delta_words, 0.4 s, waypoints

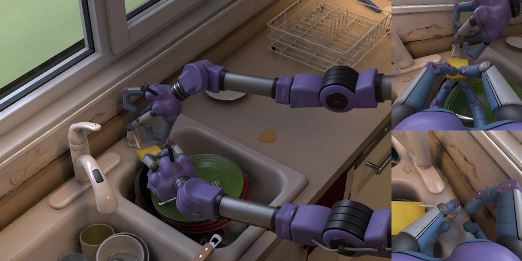R -228 1276 1495, -79 61 -8, 17 34 93, 18, tips 0 -3 180, 34 0 132, 0 34 132, -34 0 132. L -147 1284 1345, -43 32 84, 53 -67 52, 11, tips 0 17 173, 13 3 172, -1 -13 172, -13 -1 172. Camera 1362, -2 66 75, 100 3 0

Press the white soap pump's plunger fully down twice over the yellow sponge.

R right 4 down 12 tipnear 1 tipright 1 close 15t500505497i500500500m500500500r500500500 L left 1 tipaway 0 close 11t500481488i472497479m501528479r528501479
